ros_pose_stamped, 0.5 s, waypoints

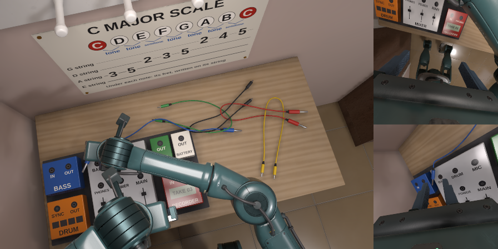R 563 180 192, 28 35 -89, -24 -87 -42, 30. L 356 80 373, 0 0 -100, 0 -100 0, 110. Base. Camera 347 -16 1039, 27 -5 -96, -24 -97 -1
right_pose: {position: {x: 0.5634, y: 0.1795, z: 0.1918}, orientation: {x: -0.961, y: 0.149, z: -0.117, w: 0.202}}
right_gripper: {position: 0.0300}
left_pose: {position: {x: 0.3562, y: 0.0797, z: 0.3732}, orientation: {x: 1.000, y: 0.001, z: 0.000, w: 0.000}}
left_gripper: {position: 0.1100}
base: {forward: 0.0000, left: 0.0000, turn_left: 0.000}

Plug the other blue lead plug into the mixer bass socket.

right_pose: {position: {x: 0.5667, y: 0.1420, z: 0.2169}, orientation: {x: -0.894, y: 0.409, z: -0.055, w: 0.176}}
left_pose: {position: {x: 0.3563, y: 0.0798, z: 0.3730}, orientation: {x: 1.000, y: 0.001, z: 0.000, w: 0.000}}
base: {forward: -0.0001, left: 0.0000, turn_left: 0.000}
